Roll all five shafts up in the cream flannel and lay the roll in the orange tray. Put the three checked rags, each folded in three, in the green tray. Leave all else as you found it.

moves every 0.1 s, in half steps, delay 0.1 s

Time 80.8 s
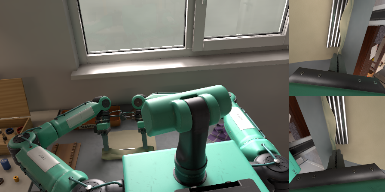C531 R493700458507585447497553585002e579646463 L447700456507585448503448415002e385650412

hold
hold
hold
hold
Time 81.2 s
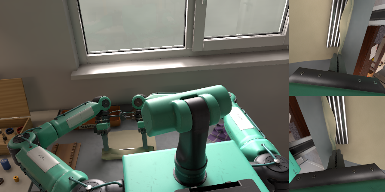C531 R493700458507585447497553585002e579646463 L447700456507585448503448415002e385650412

R502498501498500499500 L501498503498500499500e504494506
R503498505 L501498504496500499500e509490511
R503500509496500499500 L499498508496500499500e509488511
R505500512496500501500 L499500510494500500500e512486514
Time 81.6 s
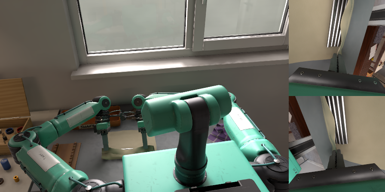C531 R493700459508584446497554584002e578646463 L447700457508584447503446416002e386649413

R503500511496500501500 L498500512e515490518
R503500511496500499500 L498500512496500501500e515490518
R503502511496500499500 L499502510496500499500e515488518
R501502511 L499502510498500499500e511490512
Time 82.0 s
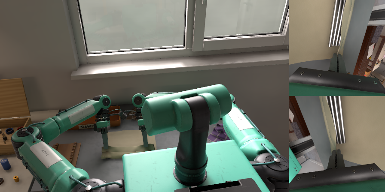C531 R494700462508582444497557582002e577647463 L446700459508582443503443418002e388646415

R501502511498500499500 L501502511e515490518
R501506509 L503504511498500499500e513492512
R501504509 L501502511e514490515
R502504507 L500502506e511492512
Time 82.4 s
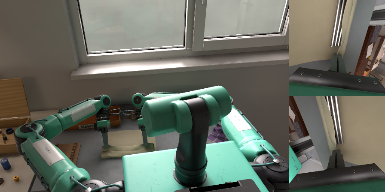C531 R493701465508581442497558581002e575648463 L446702462509581442502441419002e390644418

L502500501e508496509
Le504500506
hold
hold
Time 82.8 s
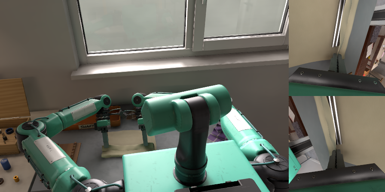C531 R493702466508581442498558581002e575648463 L446702463509581442503441419002e391642418

hold
hold
hold
hold
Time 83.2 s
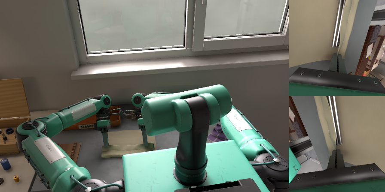C531 R493702466508581442498558581002e575648463 L446702463509581442503441419002e391642418

hold
hold
hold
hold
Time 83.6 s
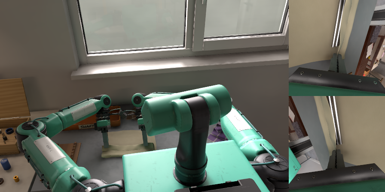C531 R493702466508581442498558581002e575648463 L446702463509581442503441419002e391642418

hold
hold
hold
hold
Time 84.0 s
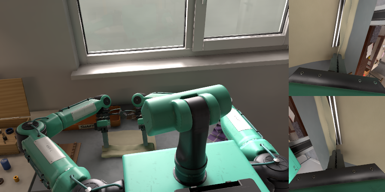C531 R493702466508581442498558581002e575648463 L446702463509581442503441419002e391642418

hold
hold
hold
hold
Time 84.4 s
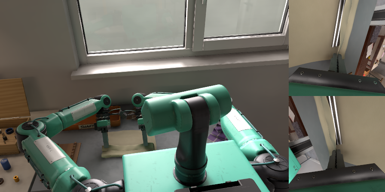C531 R493702466508581442498558581002e575648463 L446702463509581442503441419002e391642418

hold
hold
R503498499499500502506 L503498499500500500506
R503498499497500501515 L502498501500500500515
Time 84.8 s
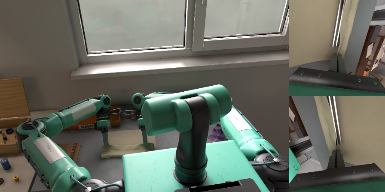C531 R493702466508581442498558581002e575648463 L446702463509581442503441419002e391642418

R502496501 L502496501
R501494503500500500507 L503494503502500501507
R501488511506500500500 L503488511506500502500
R500482519510500501505 L500480521510500503505
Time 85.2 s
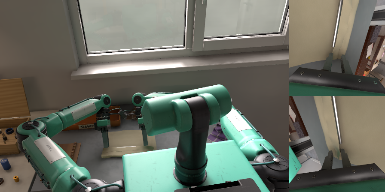C531 R493702466508580441497559581024e575649463 L446702464509581442503442419024e391642419

R500474527516500503500 L499472529516500503500
R499470535522500503506 L500468534522500503506
R500468534524500504500 L500468532524500504500
R499470529524500504506e504464499 L499470529522500503506
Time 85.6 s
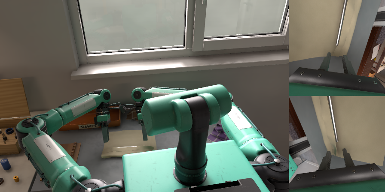C531 R493697473507587451497549587035e575643463 L445697470507587451503451413035e391639419

R500470527524500504500e507460498 L500470527524500504500
R502470526523500505503 L500470525523500505503e501476498
R502476520520500504500 L502474521520500504500e499476496
R502482513514500502500 L502480513516500503500e499488497
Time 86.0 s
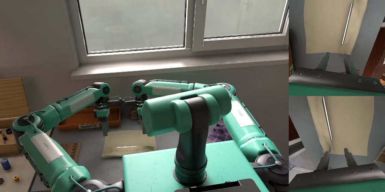C531 R493691479505594467495533594044e577635463 L445691476505594467505467406044e391634418

R500490506508500501500 L500490506
hold
L503498499
R503498499
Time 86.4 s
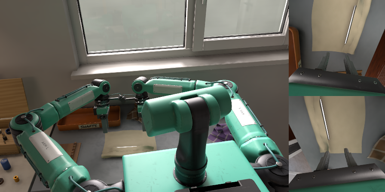C531 R493688481504596474495526596044e578632462 L445689479504596474505474404044e390632417

hold
hold
R499502510502500501494 L509500486506500500507
R495506523502500501484 L517502474512500502519
R485512533 L527506460516500503500
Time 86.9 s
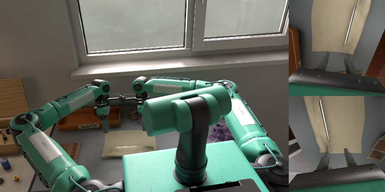C531 R492689482504597474495526596038e577633462 L446689478504597476505475403051e389632416

R479516539500500500493 L536508455520500502510
R475520538 L542512455518500502500
R473522531502500501495 L545514458516500503508e492498491
R465524523 L551516464514500502500e503496503
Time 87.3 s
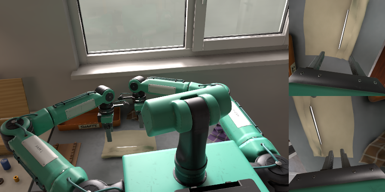C531 R488692490504596474495526596021e569636462 L452691469502599489505489401073e384633411

R460526514502500501496 L558518470512500502506
R451528508 L561524473510500501500
R450530505 L562526478508500501500
R464528501 L544528487
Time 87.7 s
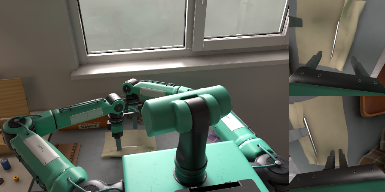C531 R479698495504597474495526596012e556640459 L464696462500600499505499400087e386633413

R482524498 L523528495
R494520498 L509528497
R496518499 L505528497
R500512500e489504494 L503524499
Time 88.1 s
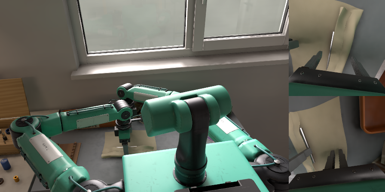C531 R473704495504597474495526596012e548644457 L470702460500600500505500400087e389636416

R501508498 L502518501502500501500
L503510499
hold
hold
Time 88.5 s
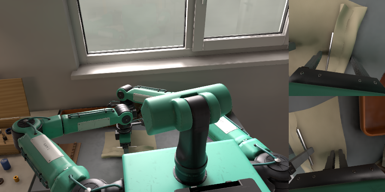C531 R473706495504597475495525597012e547644456 L470707460500600501505501400087e389638417

hold
hold
L501496498500500500495
hold
hold
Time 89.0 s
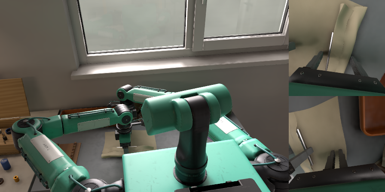C531 R473706495504597475495525597012e547644456 L470706460500600501505501400082e389638417

L503498499500500500490
hold
L503498499500500500493
hold
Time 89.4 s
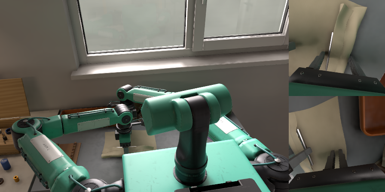C531 R473706495504597475495525597012e547644456 L470706460500600501505501400065e389638417

L501500496500500500495
hold
hold
L501498498499500502496
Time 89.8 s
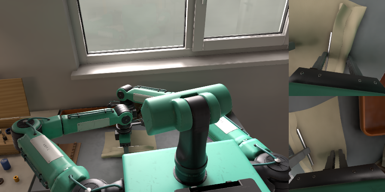C531 R473706495504597475495525597012e547644456 L470706460501600501505501400061e389638417

L501498496
L503498497500500500500
hold
L501498498500500500490
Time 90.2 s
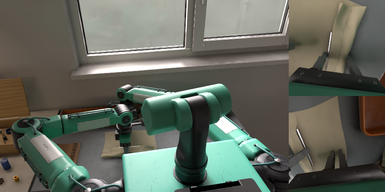C531 R473706495504597475495525597012e547644456 L470706459500600501505501400060e389638417

hold
L501498496
hold
hold
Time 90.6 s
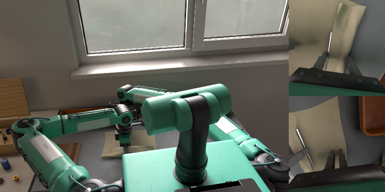C531 R473706495504597475495525597012e547644456 L470706459500600501505501400059e389638416

hold
hold
hold
hold
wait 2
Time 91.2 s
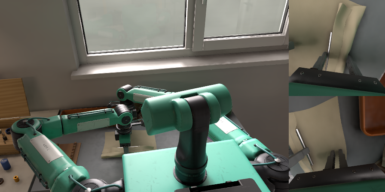C531 R473706495504597475495525597012e547644456 L470706459500600501505501400059e389638416

hold
hold
hold
hold
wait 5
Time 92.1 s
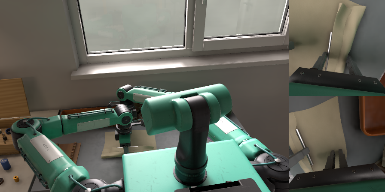C531 R473706495504597475495525597012e547644456 L470706459500600501505501400059e389638416

hold
hold
hold
hold
L503500499
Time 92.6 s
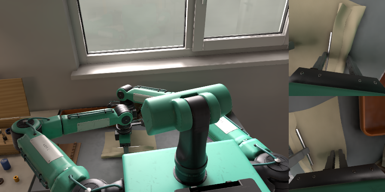C531 R473706495504597475495525597012e547644456 L470706459500600501505501400059e389638416

hold
hold
hold
hold
hold
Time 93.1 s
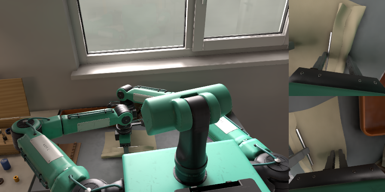C531 R473706495504597475495525597012e547644456 L470706459500600501505501400059e389638416

hold
hold
hold
hold
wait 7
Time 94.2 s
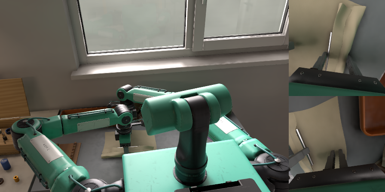C531 R473706495504597475495525597012e547644456 L470706459500600501505501400059e389638416

hold
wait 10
L501498496
hold
hold
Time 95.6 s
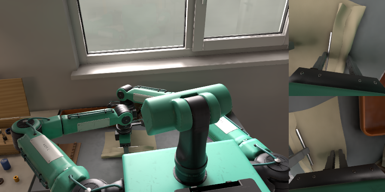C531 R473706495504597475495525597012e547644456 L470706459500600501505501400059e389638416

hold
hold
hold
hold
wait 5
